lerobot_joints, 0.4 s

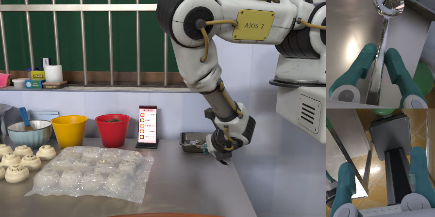R joints -34 18 -5 107 2 55 29, 402 20 319, 0 0 -100, 0 -100 0, 72. L joints 118 79 21 143 -50 -47 120, 251 340 86, 78 24 -58, 29 -96 -1, 10. Torso joints 769. Camera -552 437 388, 97 6 -22, 6 -100 0
{"right_j1.pos": -34.1, "right_j2.pos": 18.5, "right_j3.pos": -4.6, "right_j4.pos": 106.7, "right_j5.pos": 1.9, "right_j6.pos": 55.0, "right_j7.pos": 28.6, "right_grip.pos": 100, "left_j1.pos": 117.8, "left_j2.pos": 79.1, "left_j3.pos": 20.8, "left_j4.pos": 143.4, "left_j5.pos": -49.7, "left_j6.pos": -47.4, "left_j7.pos": 120.4, "left_grip.pos": 14, "t1.pos": 768.7}

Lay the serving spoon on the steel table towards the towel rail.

{"right_j1.pos": -34.2, "right_j2.pos": 18.6, "right_j3.pos": -4.6, "right_j4.pos": 106.7, "right_j5.pos": 1.9, "right_j6.pos": 54.8, "right_j7.pos": 28.7, "right_grip.pos": 100, "left_j1.pos": 113.2, "left_j2.pos": 79.3, "left_j3.pos": 7.4, "left_j4.pos": 135.8, "left_j5.pos": -65.1, "left_j6.pos": -58.1, "left_j7.pos": 137.3, "left_grip.pos": 11, "t1.pos": 770.0}
